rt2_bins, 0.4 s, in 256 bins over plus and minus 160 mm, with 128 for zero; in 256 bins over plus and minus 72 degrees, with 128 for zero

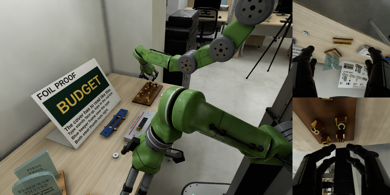R 447 -601 891, -23 -46 -86, 89 -45 0, 24, tips 18 -20 146, 18 20 146, -18 21 146, -18 -20 147. L 481 228 1045, 47 4 -88, -7 100 0, 126, tips 18 74 147, 18 -74 147, -18 -74 147, -18 74 147. Base. Camera 415 487 1478, 5 -82 -57, -100 -6 -1

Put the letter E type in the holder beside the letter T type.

0 128 130 112 128 128 128 205 128 128 128 128 128 128 128 128 128 128 128 128 128 128 128 128 128 128 0 128 128 128 128 128 128 128 128 128 128 128 128 128 128 128
